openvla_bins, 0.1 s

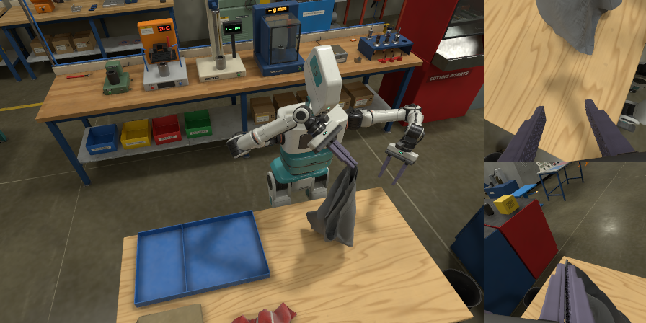R 403 10 1085, 70 71 -4, -71 69 -12, 4. L 710 84 1452, -25 85 46, -69 -49 53, 60. Base. Camera 1386, -4 -71 -70

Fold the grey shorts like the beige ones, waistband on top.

127 125 126 137 135 130 11 127 128 128 126 126 130 120 128 128 128
